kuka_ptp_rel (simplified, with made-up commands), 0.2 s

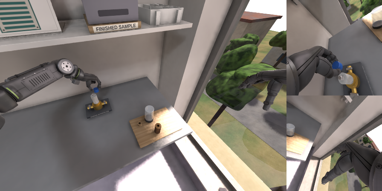R joints 35 128 -25 129 110 -49 24, 372 -381 1164, 0 0 -100, 100 0 0, 81, tips 13 -10 103, 18 89 104, 3 90 105, -11 90 102, -24 88 86. L joints 88 46 -91 69 106 -54 -28, 643 243 995, -1 0 -100, -70 71 1, 19, tips 13 -22 104, 20 -55 105, 5 -54 105, -8 -35 47, -18 -35 43. Torso joints 738. Base. Camera 135 -5 1413, 72 -4 -69, -6 -100 0

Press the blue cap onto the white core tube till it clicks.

R: PTP_REL {A1 0.02, A2 0.02, A3 -0.35, A4 0.22, A5 -0.29, A6 0.33, A7 0.13}
L: PTP_REL {A1 -0.49, A2 -0.07, A3 -0.33, A4 -2.62, A5 1.73, A6 0.50, A7 -2.27}
L: GRIP(4.6)
SET_torso({t1 1.9})
